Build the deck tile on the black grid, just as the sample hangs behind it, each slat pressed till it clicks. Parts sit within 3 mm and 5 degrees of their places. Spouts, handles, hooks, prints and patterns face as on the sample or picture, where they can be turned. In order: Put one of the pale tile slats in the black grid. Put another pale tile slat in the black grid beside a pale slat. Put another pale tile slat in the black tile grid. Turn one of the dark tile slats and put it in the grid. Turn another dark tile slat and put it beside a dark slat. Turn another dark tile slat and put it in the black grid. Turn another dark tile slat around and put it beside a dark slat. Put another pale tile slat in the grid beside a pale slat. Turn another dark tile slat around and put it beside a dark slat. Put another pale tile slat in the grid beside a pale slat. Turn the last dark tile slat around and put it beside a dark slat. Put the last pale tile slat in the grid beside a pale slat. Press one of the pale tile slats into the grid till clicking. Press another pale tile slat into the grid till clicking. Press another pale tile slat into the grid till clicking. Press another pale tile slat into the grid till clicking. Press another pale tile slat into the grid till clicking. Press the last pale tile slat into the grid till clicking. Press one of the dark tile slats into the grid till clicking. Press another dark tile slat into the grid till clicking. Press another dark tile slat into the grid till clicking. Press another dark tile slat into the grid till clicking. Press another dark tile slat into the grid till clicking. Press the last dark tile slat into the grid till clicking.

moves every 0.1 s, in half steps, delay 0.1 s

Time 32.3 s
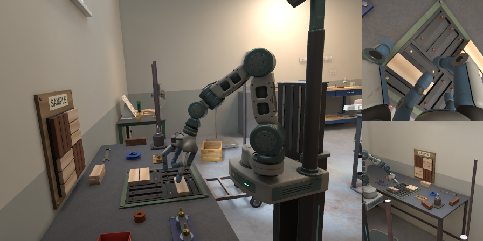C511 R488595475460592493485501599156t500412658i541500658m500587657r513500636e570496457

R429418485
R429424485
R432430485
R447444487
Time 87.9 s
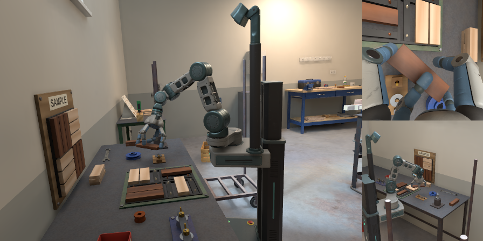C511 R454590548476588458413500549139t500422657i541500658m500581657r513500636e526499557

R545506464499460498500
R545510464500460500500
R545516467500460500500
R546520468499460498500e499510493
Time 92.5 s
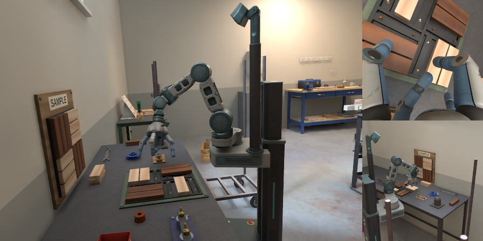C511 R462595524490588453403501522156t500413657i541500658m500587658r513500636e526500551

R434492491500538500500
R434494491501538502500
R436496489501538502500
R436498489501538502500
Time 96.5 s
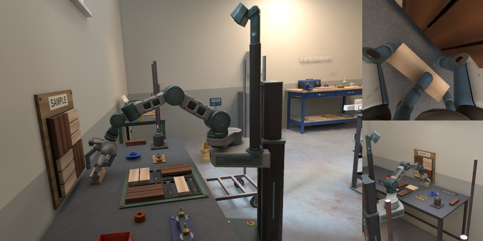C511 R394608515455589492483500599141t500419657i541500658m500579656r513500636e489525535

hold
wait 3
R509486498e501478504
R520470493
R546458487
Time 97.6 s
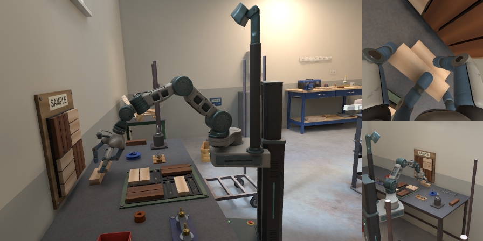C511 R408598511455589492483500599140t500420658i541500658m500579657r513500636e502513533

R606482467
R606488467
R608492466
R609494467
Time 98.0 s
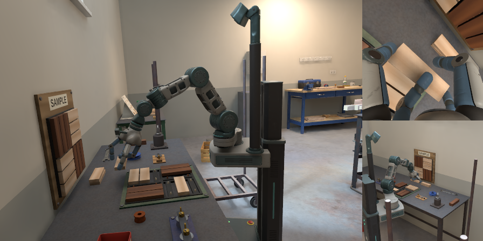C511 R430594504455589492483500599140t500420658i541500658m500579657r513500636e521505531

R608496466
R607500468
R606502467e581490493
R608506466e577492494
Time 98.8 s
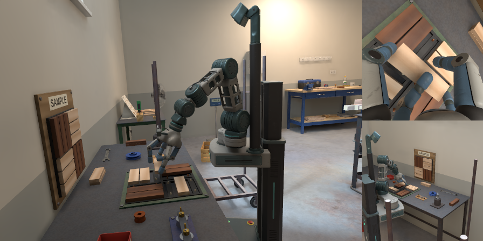C511 R475595489455589492483500599140t500420658i541500658m500579657r513500636e553497529

R603528467e539498496
R597534469e531500490
R587536473e523502483
R567532480e514502483
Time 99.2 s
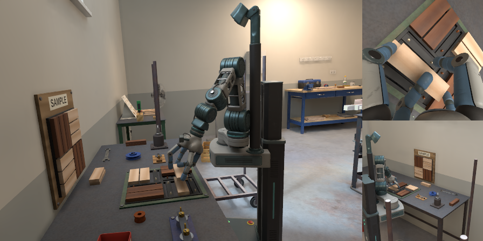C511 R497601482455589492483500599140t500420658i541500658m500579657r513500636e562497529

R545522485
R523512493
hold
hold
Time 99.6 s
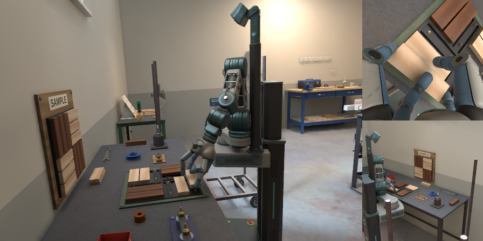C511 R507606479455589492483500599140t500420658i541500658m500579657r513500636e564497525

hold
hold
R500510500499500498500
R500520500
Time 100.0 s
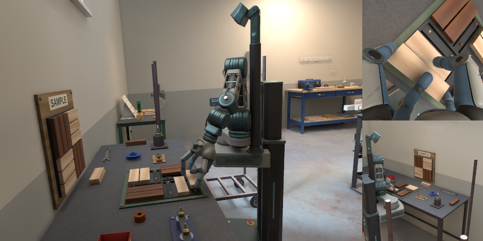C511 R507606479455589492483500599140t500420658i541500658m500579657r513500636e564497526

R499522498
R500520500
R500516500
R500514500
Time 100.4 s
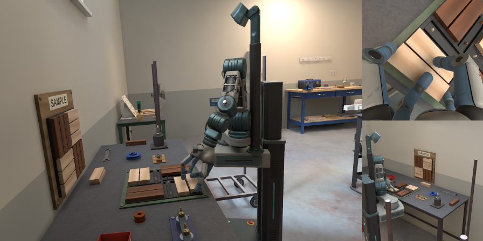C511 R507611479456589492483501599140t500420658i541500658m500579657r513500636e562498523

R500508500
R500504500
Rt500501499m500499501
Rt500502498m500498502
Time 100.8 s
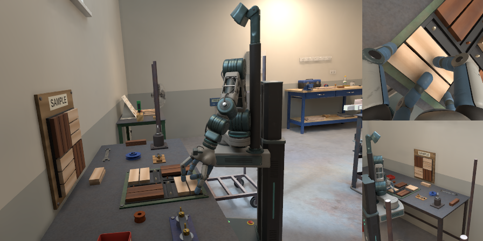C511 R507612479456589492483501599140t500420658i541500658m500580657r513500636e562499521

Rt500495499m500503501
Rt500489501
Rt500495503m500504501
Rt500496501m500505500
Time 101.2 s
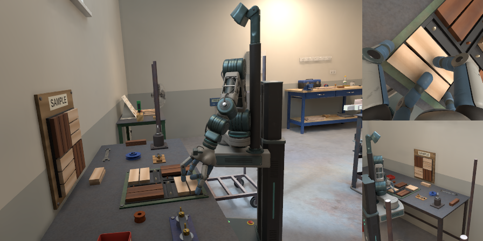C511 R507612478456589492483501599151t500412658i541500658m500583658r513500636e562499521

Rt500501500
Rt500500499
hold
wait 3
R494482502
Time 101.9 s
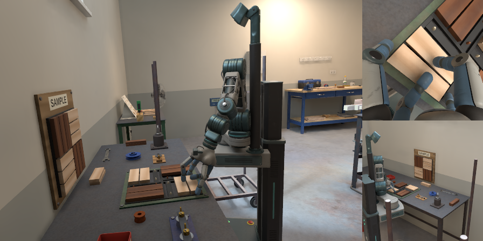C511 R507612478456589492483501599155t500413658i541500658m500587658r513500636e562499521

R484462506
R462444514498502501500
R437436522500504500500
R420436529500510500500
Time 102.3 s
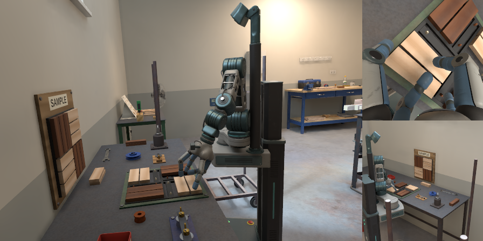C511 R504605480455589492484501599155t500413658i541500658m500587658r513500636e562497526

R412442536500516500500
R409454544500520503500
R405466552500524503500
R403478559501528502500
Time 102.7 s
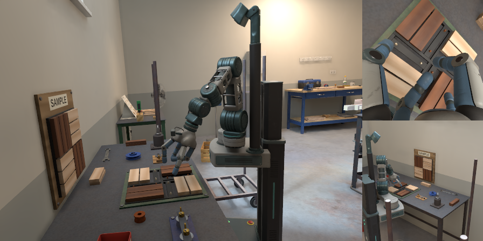C511 R486593488454589496494501600155t500413658i541500658m500587658r513500636e557496532

R403486562501528502500
R406494565500528503500
R408498568500526503500
R412500573500526503500
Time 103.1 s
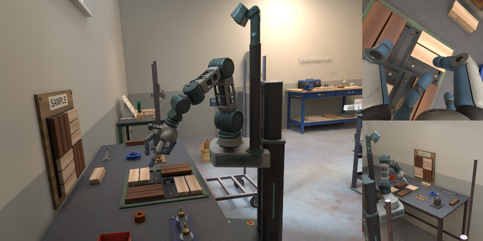C511 R465590501454589506514501599155t500413658i541500658m500587658r513500636e546497532

R415500576500528503500
R419498580501528504500
R421500583503526503500
R427500587501526502500
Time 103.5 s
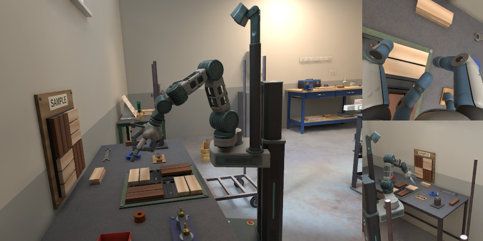C511 R447590518455588515534501594155t500413658i541500658m500587658r513500636e534499533

R431500591500528503500
R435498593501528504500
R437500596503526503500
R442500598501526502500
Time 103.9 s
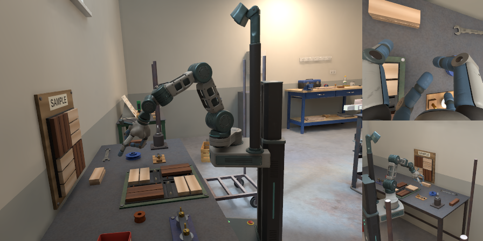C511 R433590537458587525552501585155t500413658i541500658m500587658r513500636e521501536

R447500601501528502500
R452500604501528502500
R457500606503526503500
R461500608503526503500
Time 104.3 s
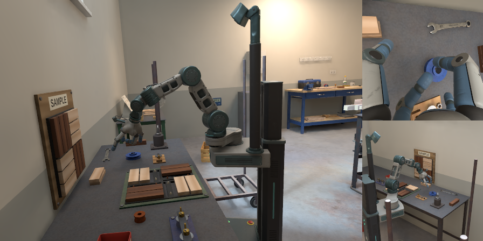C511 R421590559463587534568500573155t500413658i541500658m500587658r513500636e509504542

R466500608501526502500
R470500610501528502500
R475500612501528502500
R479500610503526503500e454524539
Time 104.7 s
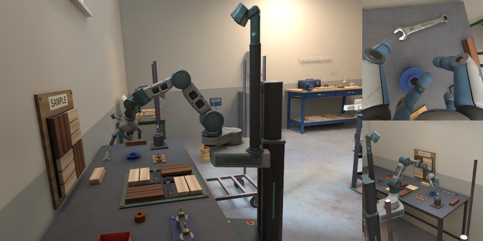C511 R414590582470586542581500558155t500413658i541500658m500587658r513500636e498508550

R481502613504526502500
R486506612503526500500
R487512614501528502500
R491516613501528502500
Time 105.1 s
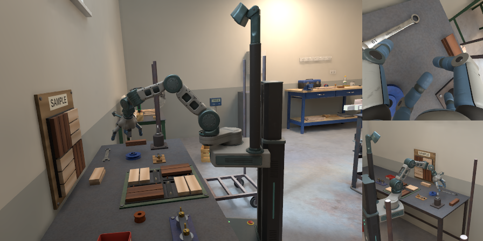C511 R411591606479585548591500541155t500413658i541500658m500587658r513500636e488513560

R496520612504526502500
R499526612504522502500
R502532609501520502500
R506534605501514502500
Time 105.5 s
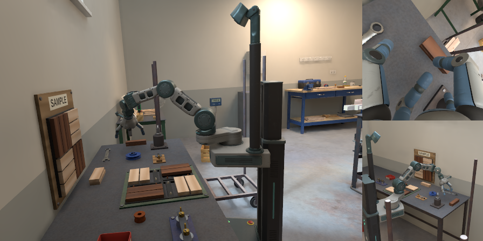C511 R410595630488584553597500523155t500413658i541500658m500587658r513500636e479520572

R508536596501508502500
R509530574
R506522550500500500500
R502510524
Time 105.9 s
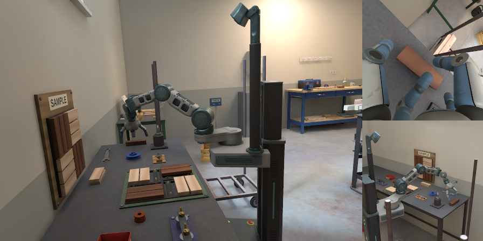C511 R412602650492584553599500516155t500413658i541500658m500587658r513500636e475525585

R501502507
hold
hold
hold
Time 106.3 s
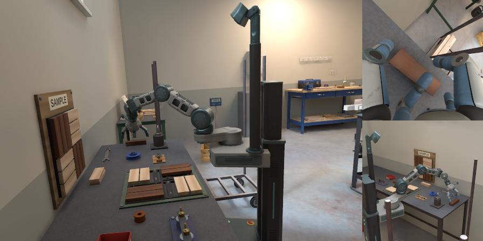C511 R412603653491584554599500516155t500413658i541500658m500587658r513500636e475526587

hold
R501518502
R504536502
R503542503
R500532500
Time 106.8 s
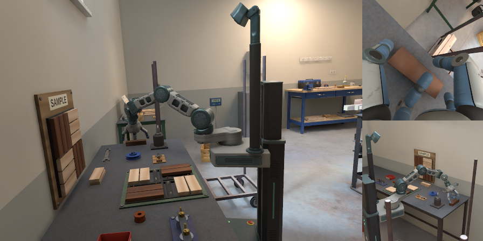C511 R412608654492584554599500516155t500413658i541500658m500587658r513500636e474527587

R500518500
hold
hold
R500500500
Rt500508500m500496500
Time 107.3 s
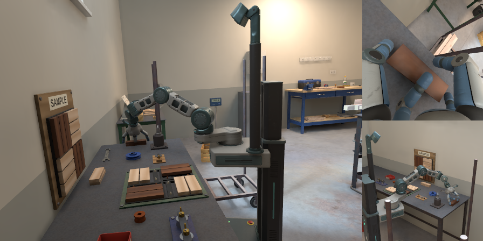C511 R412612654491584554599500516155t500413658i541500658m500587658r513500636e473528588

Rt500509500
Rm500496500
Rm500495500
Rm500495500
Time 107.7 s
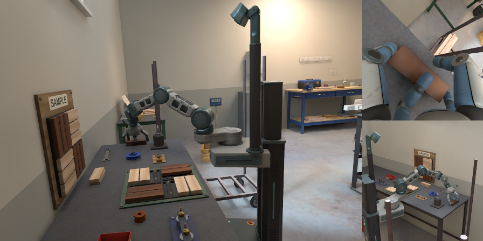C511 R412612654491584554599500516143t500421658i541500658m500583658r513500636e473528588

Rt500500499m500496499
Rt500501499m500496499
Rt500502499m500496499
Rt500504500m500494500
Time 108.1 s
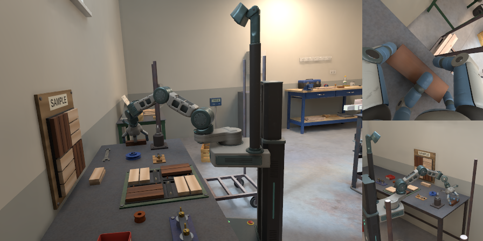C511 R412612654491584554599500516141t500420657i541500658m500580657r513500636e473528588

Rm500493501
Rt500505502m500491502
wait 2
R502482490
R504462480
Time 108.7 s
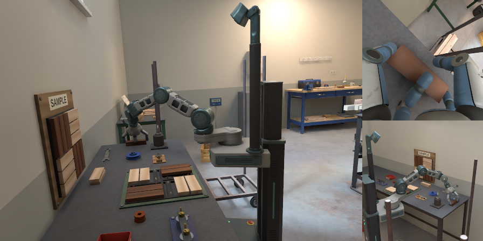C511 R413612654491584554599500516140t500420657i541500658m500579657r513500636e473528588

R512440458500492500500
R519430439500484500500
R521428429500474500500
R521440429500466500500
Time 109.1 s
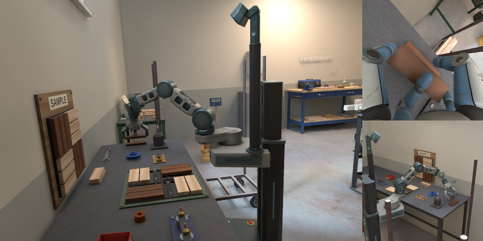C511 R415599644486584553597500524140t500420657i541500658m500579657r513500636e480520581

R521458435499462498500
R521468435499460498500
R519476436499460498500
R519480436500460500500
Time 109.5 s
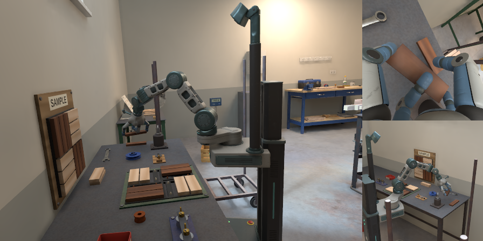C511 R419590629472584547586500551140t500420657i541500658m500579657r513500636e494508572

R519486433500460500500
R519488433499460498500e556480470
R519488433499460498500
R519490433500460500500
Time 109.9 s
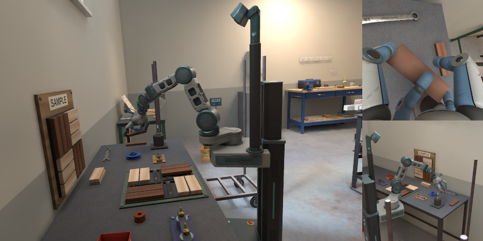C511 R422587615460584537567500574140t500420657i541500658m500579657r513500636e507502566

R519492433500460500500
R519494433499460498500
R519496433499460498500
R519496433499460498500
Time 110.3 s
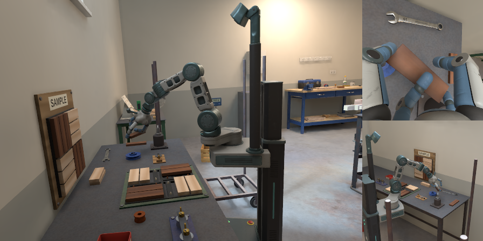C511 R426585600451584524543499590140t500420657i541500658m500579657r513500636e517498561

R518498435497460500500
R518498435497460500500
R519498436500460500500
R518498435500458500500
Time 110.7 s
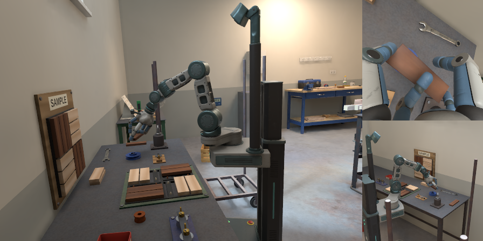C511 R430585585446584508514500599140t500420657i541500658m500579657r513500636e524497559

R519500433499458498500
R518500435499460498500
R518500435499460498500
R516500433500460500500
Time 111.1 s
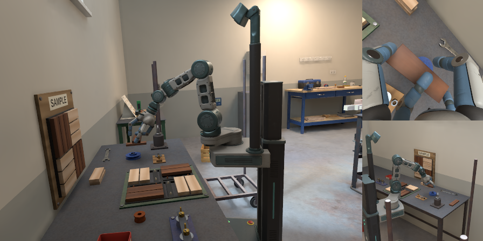C511 R433585571446584492484500599140t500420657i541500658m500579657r513500636e528496557

R516500433498460501500
R518500432497458500500
R518500435499460498500
R516500436500460500500
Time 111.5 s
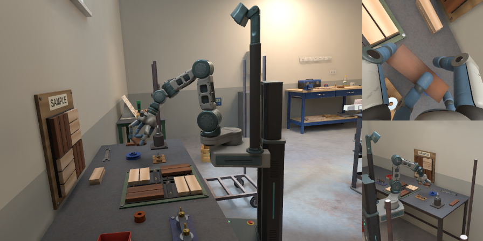C511 R437585556451584476456500590140t500420657i541500658m500579657r513500636e529496557

R516500433500460500500
R516502433499460498500
R516504433499458498500
R516506433499458498500
